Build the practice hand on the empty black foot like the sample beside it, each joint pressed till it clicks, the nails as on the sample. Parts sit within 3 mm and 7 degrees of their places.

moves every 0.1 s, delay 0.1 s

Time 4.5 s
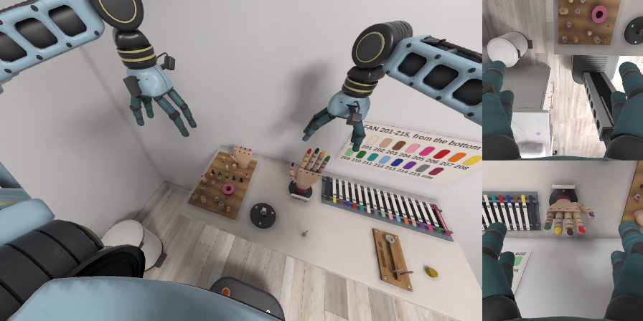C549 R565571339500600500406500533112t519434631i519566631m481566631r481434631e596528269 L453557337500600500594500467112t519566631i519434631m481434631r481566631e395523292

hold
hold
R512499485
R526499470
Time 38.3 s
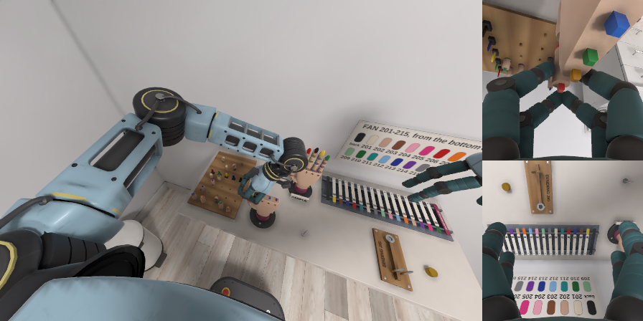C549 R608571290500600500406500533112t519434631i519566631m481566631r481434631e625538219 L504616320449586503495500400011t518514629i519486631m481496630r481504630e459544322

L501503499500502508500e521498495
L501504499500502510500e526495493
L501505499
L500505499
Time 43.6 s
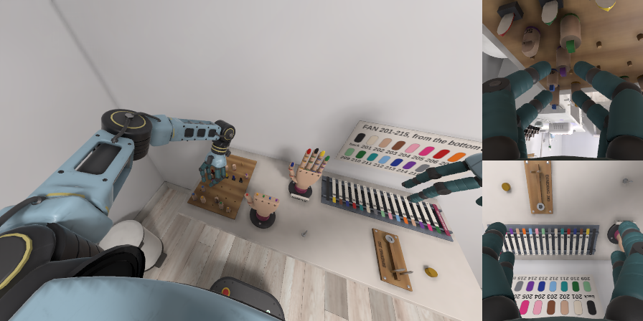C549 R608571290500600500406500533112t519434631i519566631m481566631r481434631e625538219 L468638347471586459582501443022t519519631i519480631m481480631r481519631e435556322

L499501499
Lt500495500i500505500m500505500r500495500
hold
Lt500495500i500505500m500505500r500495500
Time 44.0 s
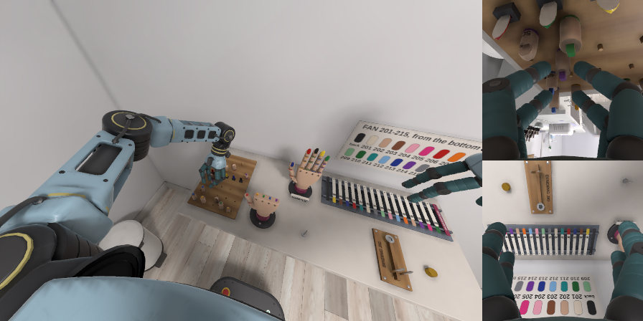C549 R608571290500600500406500533112t519434631i519566631m481566631r481434631e625538219 L468639347471587459582501443018t519517631i519482631m481482631r481517631e435556322

Lt500495500i500505500m500505500r500495500
Lt499500500i500501500m500505500r500495500
Lm500505500r500495500
Lt500501500m500505500r500495500
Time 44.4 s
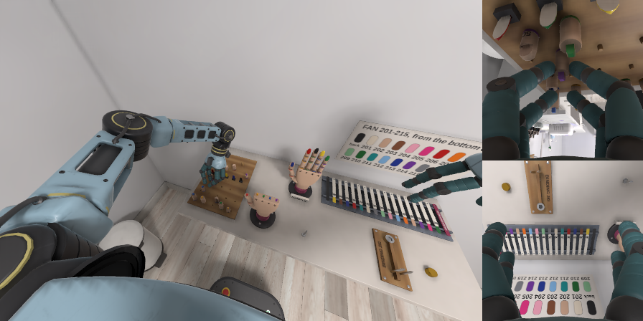C549 R608571290500600500406500533112t519434631i519566631m481566631r481434631e625538219 L468639347471587459582501443013t518514631i519485632m481488631r481511631e435556322

Lm500505500r500495500
Lm500505500r500495500
Lt500488495i500518492m500515492r500485492
Lt500477488i500533480m500529479r500471479
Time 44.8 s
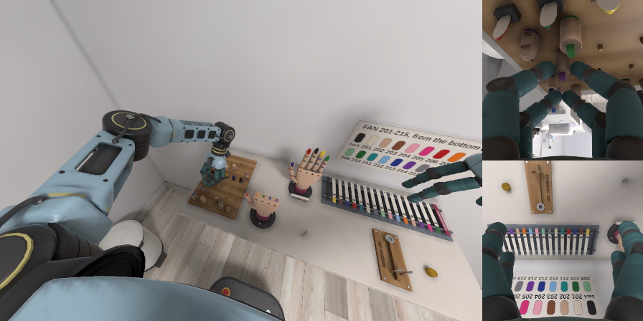C549 R608571290500600500406500533112t519434631i519566631m481566631r481434631e625538219 L468639347471587459582501443011t519514631i519486631m481494631r481506631e435556322

Lt500470482i500542469m500538467r500462467
Lt500472483r500464468
hold
Lr500464469
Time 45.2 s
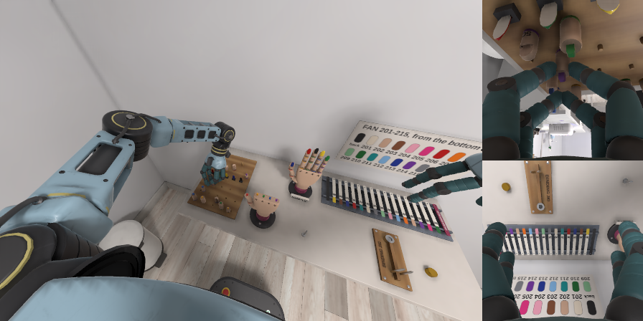C549 R608571290500600500406500533112t519434631i519566631m481566631r481434631e625538219 L468639347471587459582501443008t519512630i519487630m481495630r481504630e435556322

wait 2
L499490499t500467478i500547458m500542457r500459458
L501478498t500466476i500548455m500543454r500458455
L507462494
L516450488i500548454r500458454
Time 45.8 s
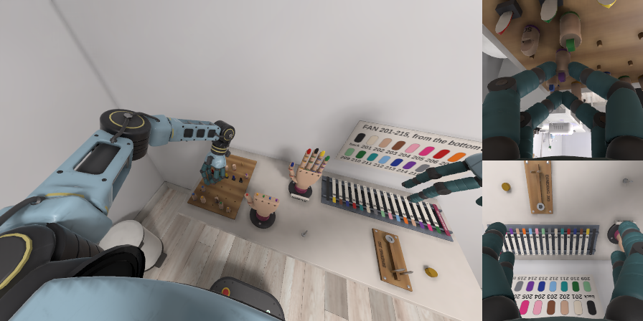C549 R608571290500600500406500533112t519434631i519566631m481566631r481434631e625538219 L468635347471587459582501443008t519512630i519488630m481495630r481504629e433553322

L526446482e501473500
L534448477e510475502
L542453472499500501500
L546458469
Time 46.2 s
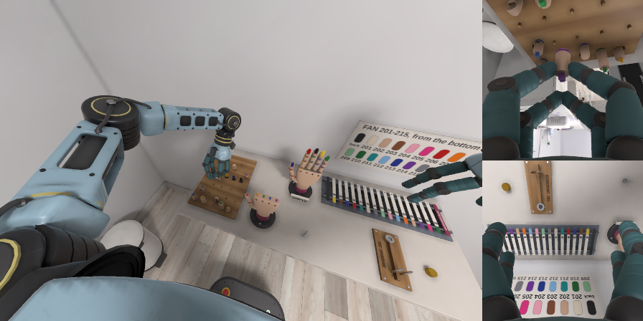C549 R608571290500600500406500533112t519434631i519566631m481566631r481434631e625538219 L479616340471587460582501442008t519512630i519488630m481495630r481504629e434544322

L550463467499501501500
L551468465
L553471464499501501500
L553475464
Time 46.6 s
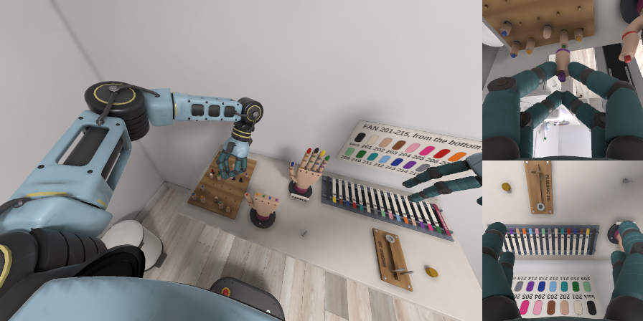C549 R608571290500600500406500533112t519434631i519566631m481566631r481434631e625538219 L494605331469586460581502442008t519512630i519488630m481495630r481504629e444540322

L554478463499500501500e545493497
L555482463e548492494
L555486463500500501500e550496491
L552493465e548501489
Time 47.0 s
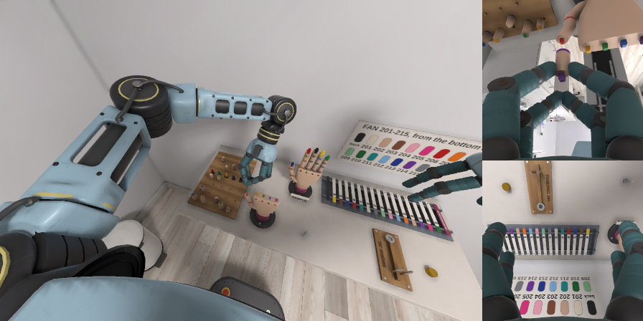C549 R608571290500600500406500533112t519434631i519566631m481566631r481434631e625538219 L512599319468586460581503441008t519512630i519488630m481495630r481504629e459537321

L542503472e540505489
L529511480e529509492
L515511489
hold
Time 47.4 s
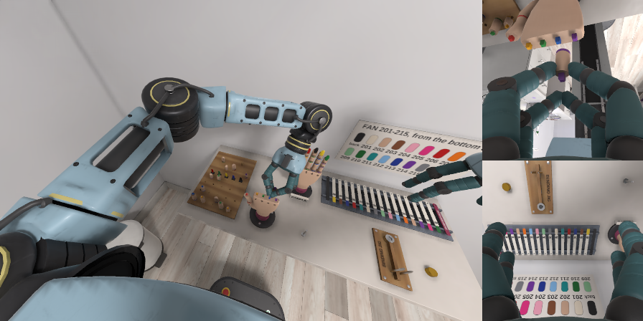C549 R608571290500600500406500533112t519434631i519566631m481566631r481434631e625538219 L526599310467585460581504441008t519512630i519488630m481495630r481504629e470539318

hold
L499500499
hold
hold
